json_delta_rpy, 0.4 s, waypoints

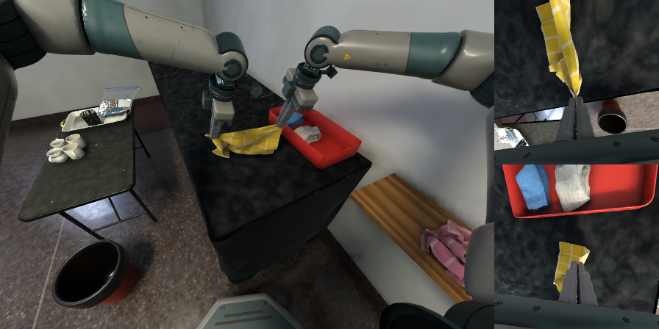R 671 -182 171, 26 20 -94, -95 -14 -29, 3. L 625 53 171, 26 26 -93, -95 -12 -30, 3. Base. Head -6 46. Camera 136 -9 524, 69 -7 -72, -10 -100 0

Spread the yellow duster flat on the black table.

{"right": {"position": {"x": -43.5, "y": -8.3, "z": -36.3}, "rotation": {"roll": -0.1, "pitch": 0.2, "yaw": 0.0}, "grip": 0.00}, "left": {"position": {"x": -43.6, "y": -7.1, "z": -36.5}, "rotation": {"roll": -2.4, "pitch": -0.1, "yaw": 0.1}, "grip": 0.00}, "head": {"pan": -0.1, "tilt": 0.0}}
